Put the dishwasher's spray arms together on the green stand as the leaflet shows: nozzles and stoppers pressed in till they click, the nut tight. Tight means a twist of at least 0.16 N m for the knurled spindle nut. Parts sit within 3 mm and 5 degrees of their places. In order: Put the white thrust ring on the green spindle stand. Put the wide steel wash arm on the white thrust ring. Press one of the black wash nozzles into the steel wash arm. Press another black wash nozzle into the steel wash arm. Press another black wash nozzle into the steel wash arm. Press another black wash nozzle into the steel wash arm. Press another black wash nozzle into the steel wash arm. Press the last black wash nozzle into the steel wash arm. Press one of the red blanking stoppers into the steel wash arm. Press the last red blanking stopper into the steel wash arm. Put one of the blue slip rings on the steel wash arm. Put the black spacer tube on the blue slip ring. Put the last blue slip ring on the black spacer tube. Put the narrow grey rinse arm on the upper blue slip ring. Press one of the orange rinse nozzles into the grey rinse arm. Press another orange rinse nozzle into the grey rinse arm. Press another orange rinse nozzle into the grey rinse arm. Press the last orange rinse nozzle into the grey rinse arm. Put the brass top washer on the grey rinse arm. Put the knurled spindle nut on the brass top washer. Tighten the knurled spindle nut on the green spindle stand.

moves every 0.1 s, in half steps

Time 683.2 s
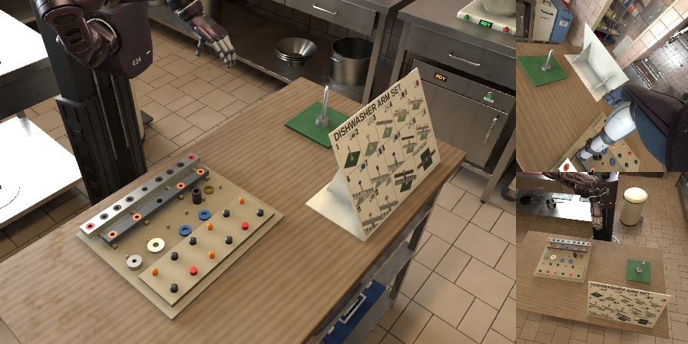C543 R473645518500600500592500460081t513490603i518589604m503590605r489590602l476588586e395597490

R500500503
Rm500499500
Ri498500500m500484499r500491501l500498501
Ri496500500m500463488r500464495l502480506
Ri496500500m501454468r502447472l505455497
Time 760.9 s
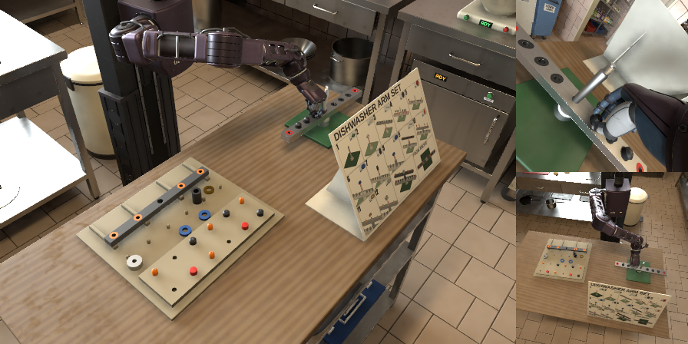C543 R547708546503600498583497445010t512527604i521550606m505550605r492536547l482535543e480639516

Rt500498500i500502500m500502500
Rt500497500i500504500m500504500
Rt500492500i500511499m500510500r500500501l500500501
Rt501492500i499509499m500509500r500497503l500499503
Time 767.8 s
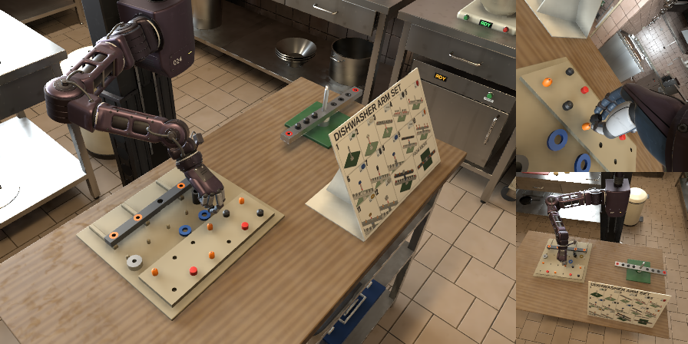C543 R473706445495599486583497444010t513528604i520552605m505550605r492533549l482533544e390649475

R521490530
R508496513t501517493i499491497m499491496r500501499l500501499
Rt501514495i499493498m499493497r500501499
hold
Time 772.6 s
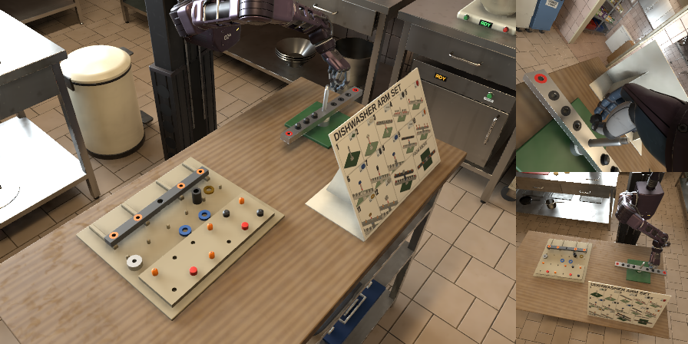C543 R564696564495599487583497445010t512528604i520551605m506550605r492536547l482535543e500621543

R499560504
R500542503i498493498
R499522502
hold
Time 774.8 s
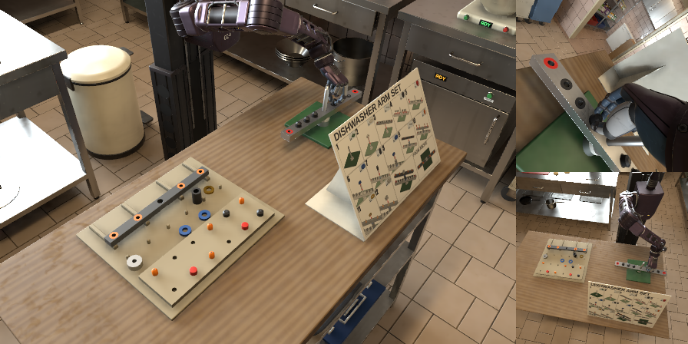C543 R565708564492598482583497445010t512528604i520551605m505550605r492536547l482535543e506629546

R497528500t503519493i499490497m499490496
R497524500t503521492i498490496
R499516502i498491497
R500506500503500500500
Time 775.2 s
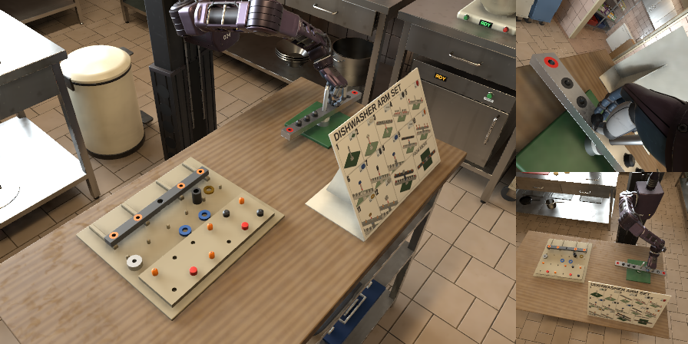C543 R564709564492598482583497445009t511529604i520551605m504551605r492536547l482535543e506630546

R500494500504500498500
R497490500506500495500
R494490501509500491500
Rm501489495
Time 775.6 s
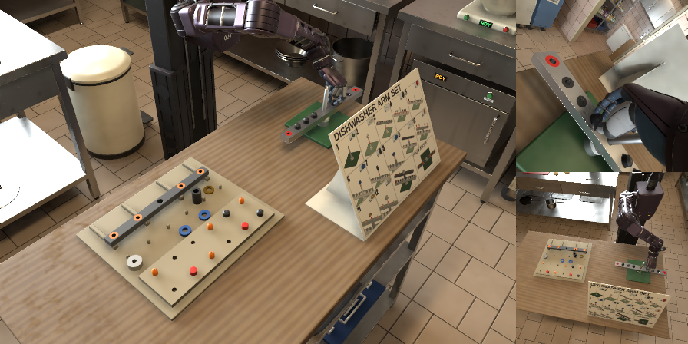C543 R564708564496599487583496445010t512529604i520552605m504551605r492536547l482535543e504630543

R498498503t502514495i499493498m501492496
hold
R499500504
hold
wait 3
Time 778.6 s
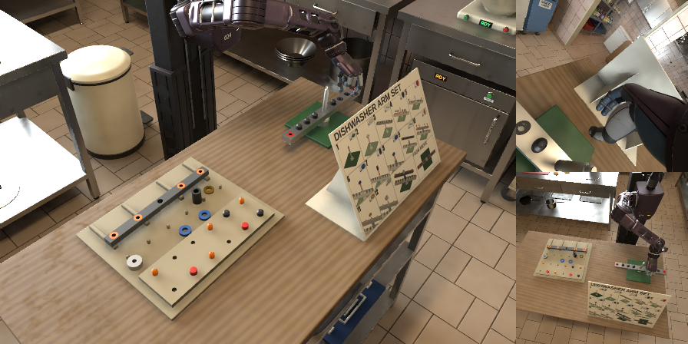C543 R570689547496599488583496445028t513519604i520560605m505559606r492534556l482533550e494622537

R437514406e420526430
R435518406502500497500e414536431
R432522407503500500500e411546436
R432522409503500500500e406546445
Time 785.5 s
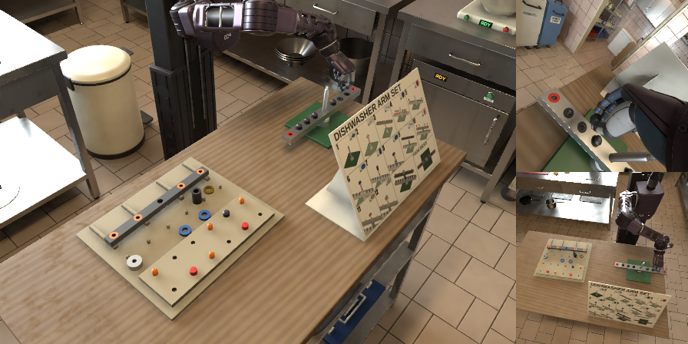C543 R571699572503600498583497444009t513528604i520551605m504548605r491535547l482535543e503629542

R499544512
R498526503
hold
hold
hold
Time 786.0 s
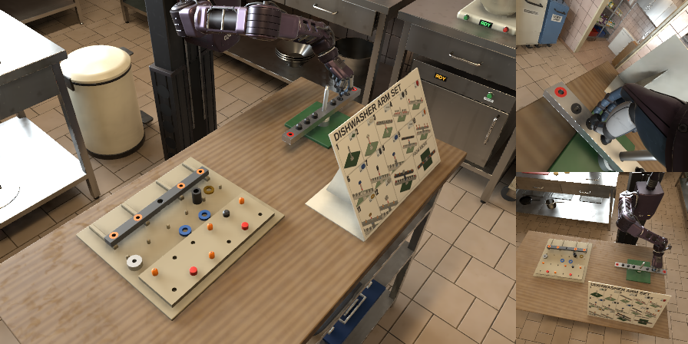C543 R571704572503600498583497445009t513528604i520551605m504548605r491535547l482535543e505632543

R500502503
R500508503498500499500
R500512503496500502500
R500512503494500505500
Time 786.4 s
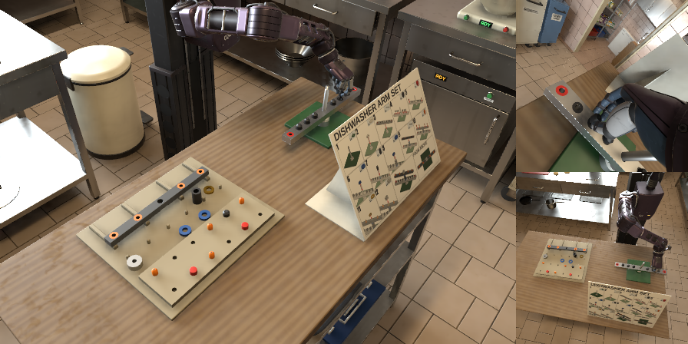C543 R571705572502600497583497445009t513528604i520551605m504548605r491535547l482535543e505633543

R499508502494500505500
R496504499
hold
Rt501513495i497490496m501495497r500501500
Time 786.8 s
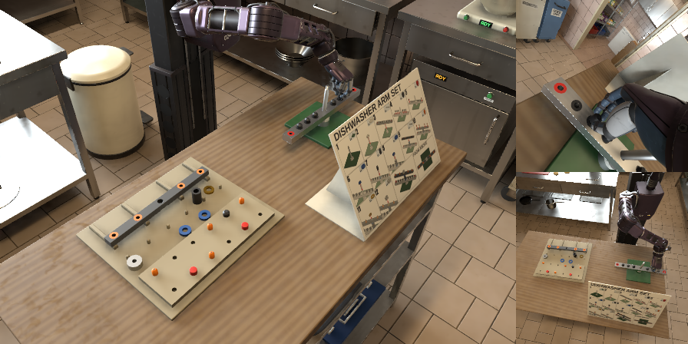C543 R570706571500600495583497445009t513528604i520551605m505548605r491535547l482535543e506634544

hold
Ri498490496
Rm500495498
R500502503497500500500
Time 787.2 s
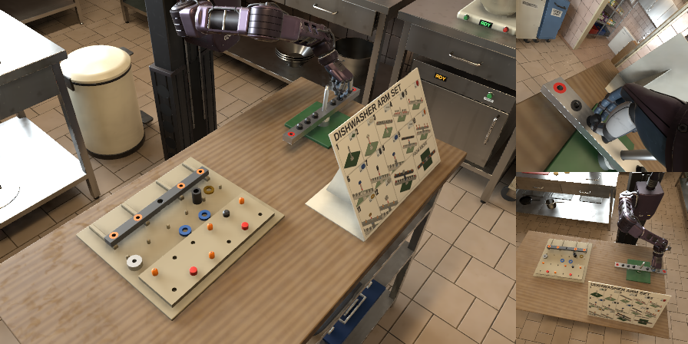C543 R570706571500600495583497445010t512527604i520551605m505549605r492536547l482535543e506634544

R499508504496500502500t501516495
R498514506496500502500m500494498
R498520506t502517494i498490496
R499522502499500502500t503519494i498489496m499492497
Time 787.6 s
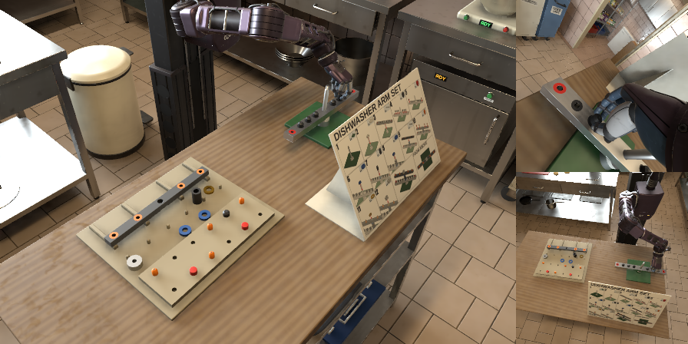C543 R570708572499600492583496445010t511527604i520550605m506549605r492536547l482535543e507635545

R499524502t504520493i498488496m499491496
R499526502
Rt504520492i497488495
R499514502i498491496m500490495
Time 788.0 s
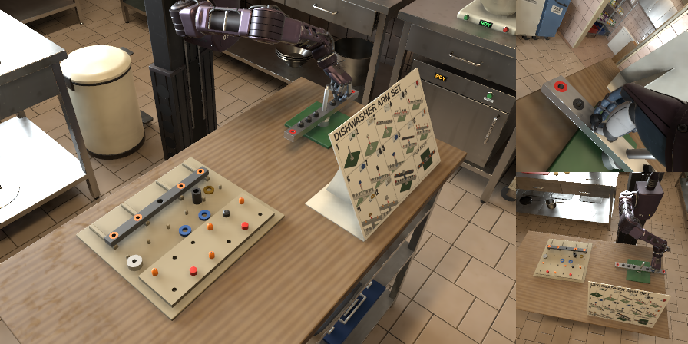C543 R570710572499600492583496445009t511528604i520551605m505549605r492536547l482535543e508636545

R500504500
R500494500503500500500e497488500
R500490500505500496500e490490490
R499488502507500493500e488494486
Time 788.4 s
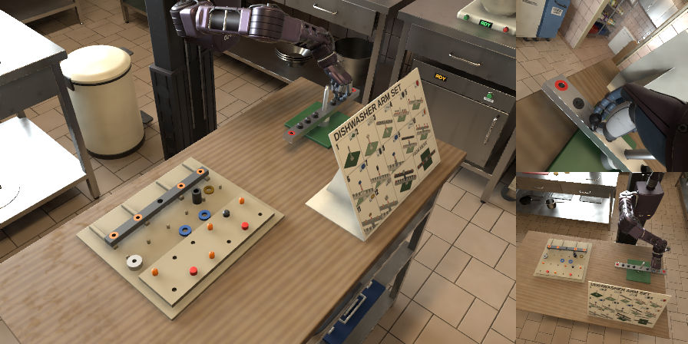C543 R570709571500600494583497445010t512528604i521551605m506549605r492536547l482535543e507635545

R497488500509500491500
R499490502507500493500
R500496503
R502502504500500500500
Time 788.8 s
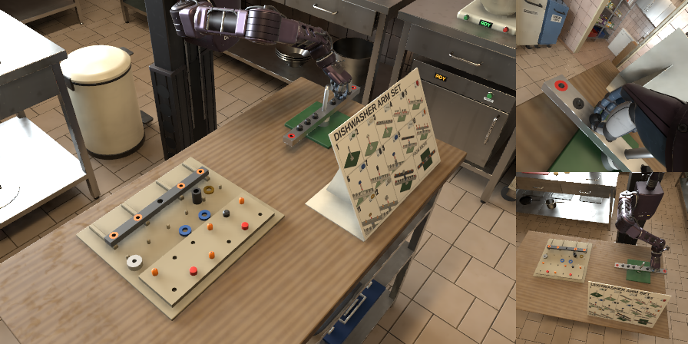C543 R570708571504600499583496445010t512528604i521551605m506549605r492536547l482535543e505635542

hold
R500500503499500502500
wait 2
Rt501513496i498493498m499493497
R499498504t500503499i500498499m500498499
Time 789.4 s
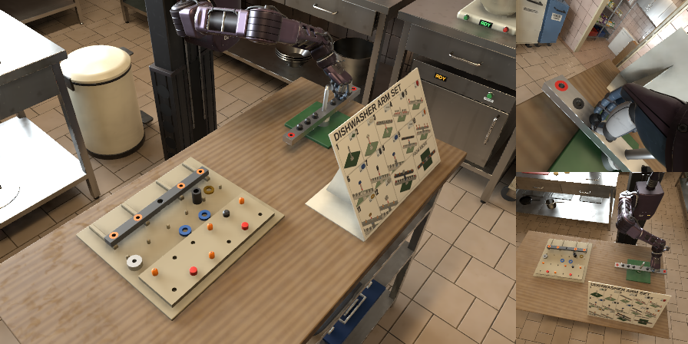C543 R570708571503600498583496445010t512528604i521552605m505549605r492536547l482535543e505635542

Rt500498500i500501500m500502500
Rt500497500i500504500m501504500
Rt500494500i500507500m500509500r500500501l500500501
Rt501493500i500508500m500510500r500499504l500499503
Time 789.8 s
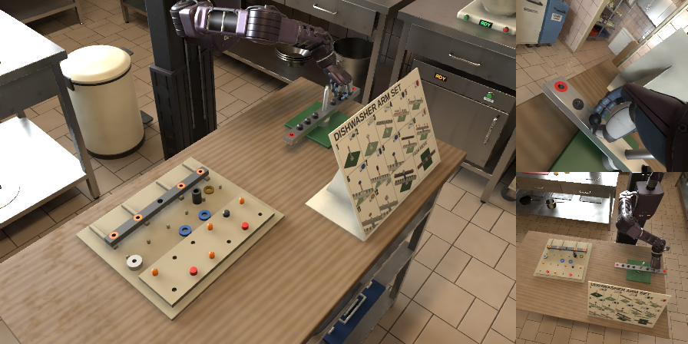C543 R570708571503600498583496445021t512523604i521557605m506556605r492536548l482535543e505635542

Rt501495500i499504500m499506500r500499503
Rr500499505l501498504
Rr500500503l500500503
Rr500500503
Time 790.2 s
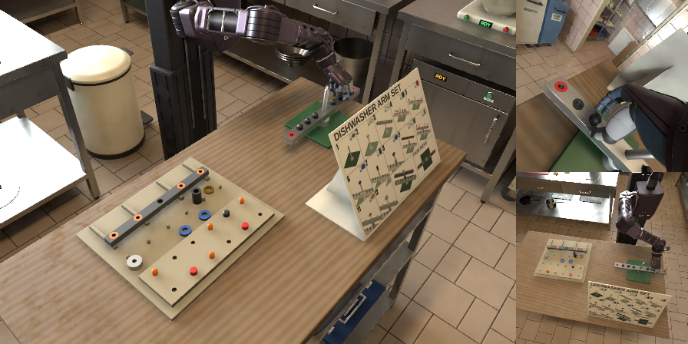C543 R570708571503600498583496445028t513519604i520560605m505560605r492535553l482534548e505635542

R499492502l500500501
R496470499r500500502l500500501
R489446495
R476424485r500499501l500500501e463446483
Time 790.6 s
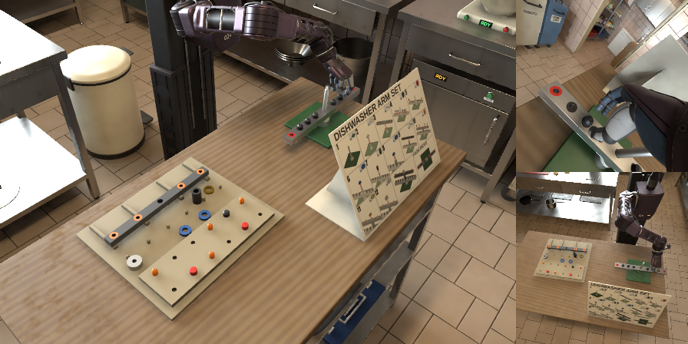C543 R569701570503600498583496445028t513519604i520560605m505560605r492535555l482534549e503632541

R466412475
R461404472r500499501
R456408466l501499501
R449424451
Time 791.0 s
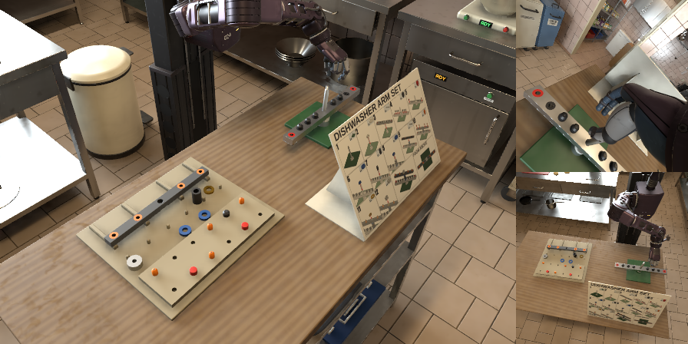C543 R561683564504600498583496445028t513519604i520560605m505560605r492534556l482533550e492621536

R442448434e414476455
R435482419e407498448
R432510409e405518447
R433524408e404534448
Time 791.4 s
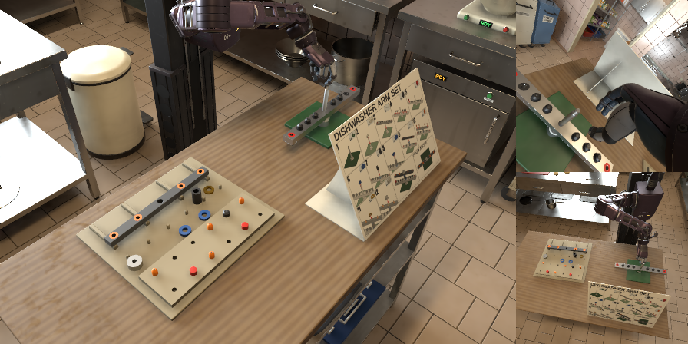C543 R548680547504600498583496445028t513519604i520560605m505560605r492534556l482533550e473620526

R435526406e402538454
R435528406e400544460
R433528408e400550468
R433528408e398564474
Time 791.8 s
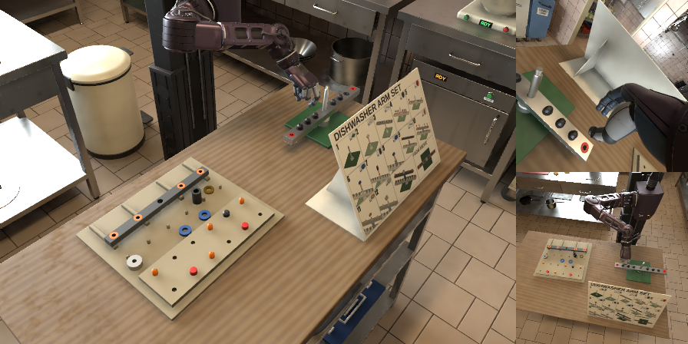C543 R534686528503600498583496445028t513519604i520560605m505560605r492534556l482533550e453628518

R433526408
R435526406
R433528408
R435528406
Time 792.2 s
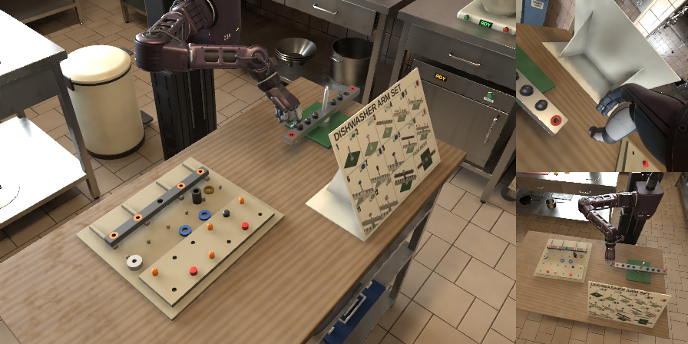C543 R521692509503600498583496445028t513519604i520560605m505560605r492534556l482533550e435640516

R435526406
R435526406
R435526406
R433528405
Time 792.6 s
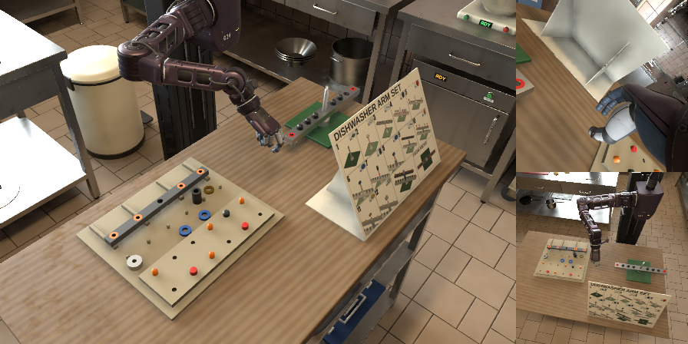C543 R507697489503600499583496445028t513519604i520560605m505560605r492534556l482533550e422648518

R435526406
R435528409
R435526406
R435526406
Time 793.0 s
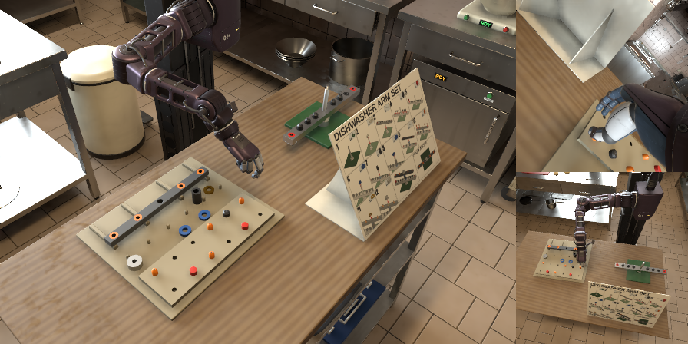C543 R494703470503600499583496445028t513519604i520560605m505560605r492534556l482533550e418651520

R436526407
R438528411
R446532421
R461540448
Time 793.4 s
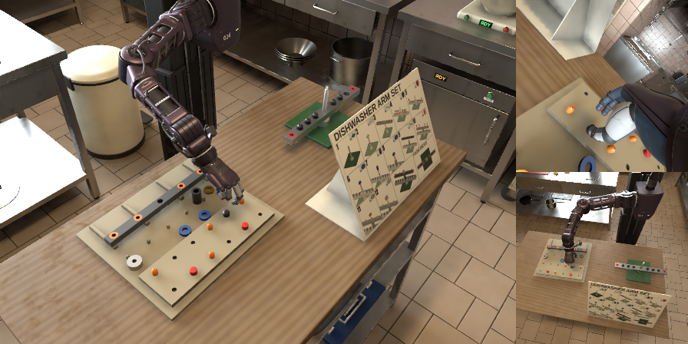C543 R482709453504600499583496445028t513519604i520560605m505560605r492534556l482533550e422652518

R481546474
R495548494499500502500
R498540499
R500522503
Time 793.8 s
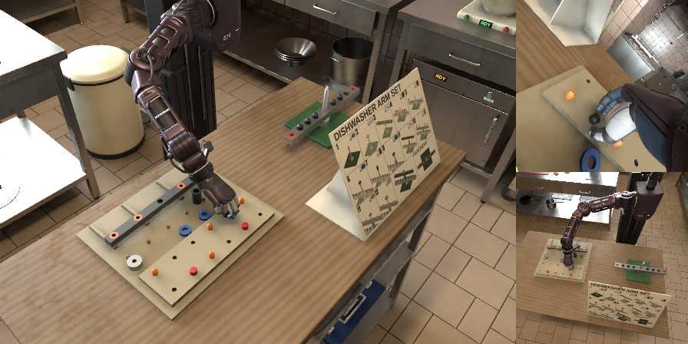C543 R480718451503600498583497445028t513519604i520560605m505560605r492534556l482533550e426654517

hold
hold
hold
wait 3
R503498502
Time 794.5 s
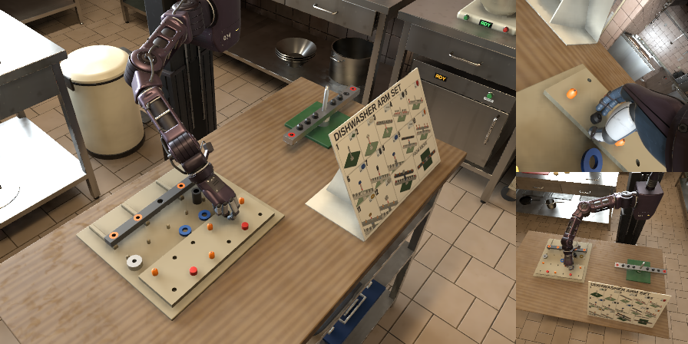C543 R480718451503600498583497445028t513519604i520560605m505560605r492534556l482533550e426654517

hold
hold
hold
Rt500504500i500497500m500495500
R502498504
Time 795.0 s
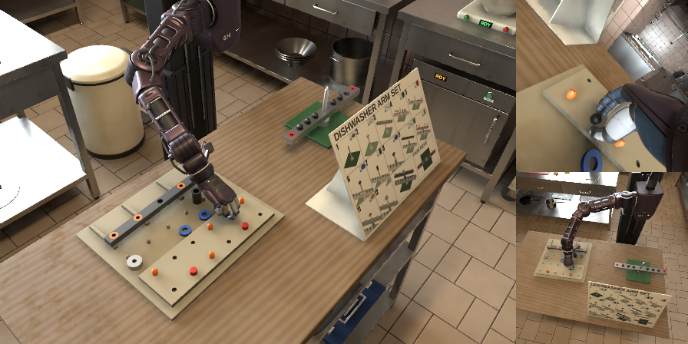C543 R481718451503600498583497445024t513521604i520558605m505557605r492534556l482533550e427654517

Ri500496500m500495500
Rt500503500i500497500m500495500
Ri500496500m500495500
Rt500503500m500495500
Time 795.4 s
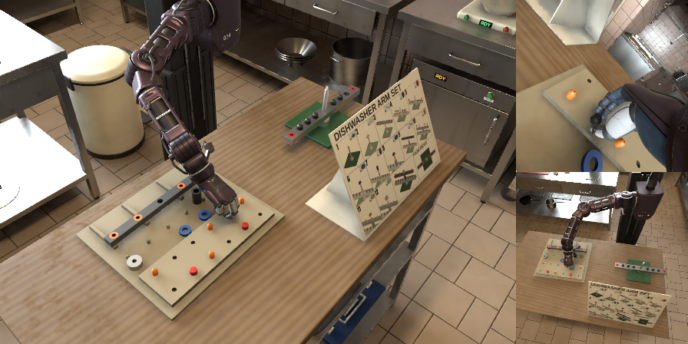C543 R481718451503600498583497445016t513524604i520554605m505551605r492534556l482533550e427654517

Rt500503500i500496500m500495500
Rt500503500i500496500m500495500
Rt500498500i500496500m500500499
Rt500505499i500499499m500497498r500500499
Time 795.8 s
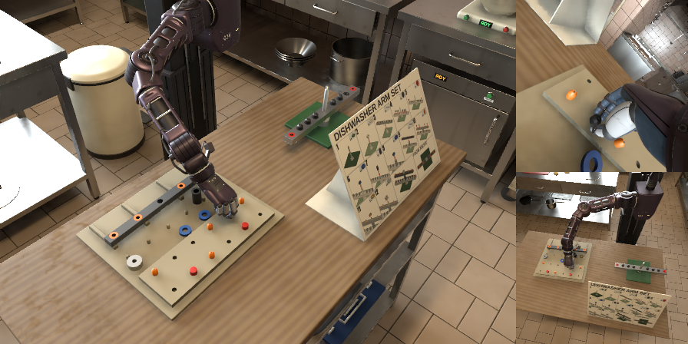C543 R481718451503600498583497445014t513524604i520551605m505549605r492534556l482533550e427654517

R499498504t501514496i499496498m500493497r500500498l500500498
R499494504t502520493i498493497m500491496r500500497
R499476504t501515495i499494498m500493497l501500498
R505456506i499493498m499492496r500500498l501500498
